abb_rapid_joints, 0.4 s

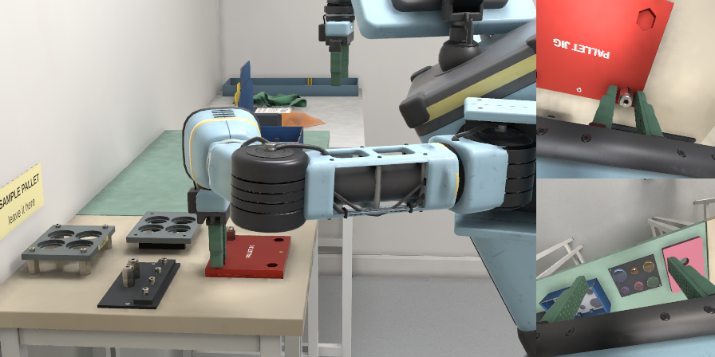R joints 25 119 27 110 126 -99 32, 375 -398 247, 0 0 -100, 0 100 0, 110. L joints 121 38 -90 105 92 -91 74, 497 164 29, 0 0 -100, -13 99 0, 25. Torso joints 387. Base. Camera 127 1398 511, 22 -94 -26, -98 -22 -2
T_ROB_R: MoveAbsJ [24.7,119.5,27.4,110.5,125.9,-98.6,31.5], vmax, fine, tool0;
T_ROB_R: g_MoveTo 110.0;
T_ROB_L: MoveAbsJ [120.8,38.2,-89.7,104.9,92.1,-91.2,74.2], vmax, fine, tool0;
T_ROB_L: g_MoveTo 25.4;
Set_torso [386.9];
Set_base [0.0,0.0,0.0];

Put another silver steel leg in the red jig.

T_ROB_R: MoveAbsJ [24.9,119.6,27.5,110.3,126.0,-98.7,31.5], vmax, fine, tool0;
T_ROB_L: MoveAbsJ [123.5,37.8,-88.9,101.6,94.5,-93.3,75.7], vmax, fine, tool0;
Set_torso [385.6];
Set_base [-0.1,0.0,0.0];
